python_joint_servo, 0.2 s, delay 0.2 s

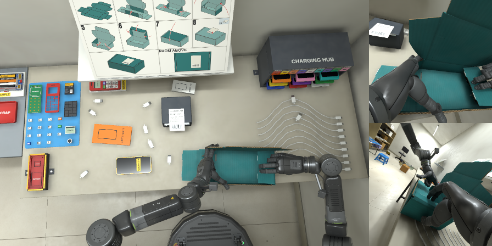R joints 30 35 -10 84 106 -86 -71, 465 -199 876, 5 56 -83, 7 83 56, 50, tips 15 7 124, 24 72 125, 6 73 125, -10 40 66, -22 39 60. L joints 64 35 -83 110 25 -46 119, 487 -34 866, 4 -77 -64, -98 -14 12, 96, tips 19 38 105, 20 -130 107, 5 -131 108, -9 -33 67, -19 -33 64. Torso joints 267. Base. Camera 421 124 1984, 22 -1 -98, -6 -100 0
right.servo_j([0.527, 0.607, -0.171, 1.469, 1.848, -1.507, -1.246])
right.gripper.move(0.050)
right.move_thumb(0.015, 0.007, 0.124)
right.move_index(0.024, 0.072, 0.125)
right.move_middle(0.006, 0.073, 0.125)
right.move_ring(-0.010, 0.040, 0.066)
right.move_little(-0.022, 0.039, 0.060)
left.servo_j([1.113, 0.613, -1.445, 1.917, 0.444, -0.798, 2.075])
left.gripper.move(0.096)
left.move_thumb(0.019, 0.038, 0.105)
left.move_index(0.020, -0.130, 0.107)
left.move_middle(0.005, -0.131, 0.108)
left.move_ring(-0.009, -0.033, 0.067)
left.move_little(-0.019, -0.033, 0.064)
torso.move(0.267)
base.move(0.000, 0.000, 0.000)

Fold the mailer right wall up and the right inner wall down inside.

right.servo_j([0.669, 0.664, -0.375, 1.602, 1.566, -1.533, -1.008])
right.gripper.move(0.035)
right.move_thumb(0.016, 0.023, 0.124)
right.move_index(0.023, 0.071, 0.125)
right.move_middle(0.006, 0.072, 0.125)
right.move_ring(-0.010, 0.040, 0.064)
right.move_little(-0.021, 0.040, 0.057)
left.servo_j([1.103, 0.610, -1.447, 1.912, 0.421, -0.802, 2.078])
left.move_thumb(0.014, 0.036, 0.106)
left.move_index(0.021, -0.130, 0.107)
left.move_ring(-0.010, -0.033, 0.067)
left.move_little(-0.018, -0.034, 0.063)
